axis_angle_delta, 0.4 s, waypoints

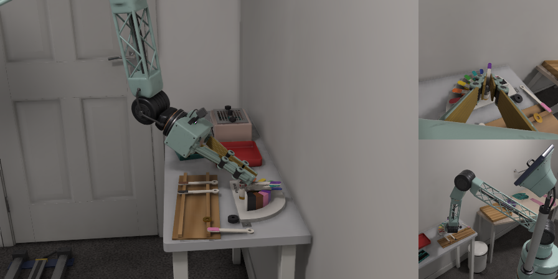R 910 220 85, 77 -38 -51, -44 -90 0, 10. Base. Camera 723 -995 649, 6 93 -35, 100 -8 -2

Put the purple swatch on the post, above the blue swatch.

position: 0.3 -0.2 -1.3; rotation: 0.41 0.91 -0.01 8.2; gripper: 0.8
base: 0.0 0.0 0.0
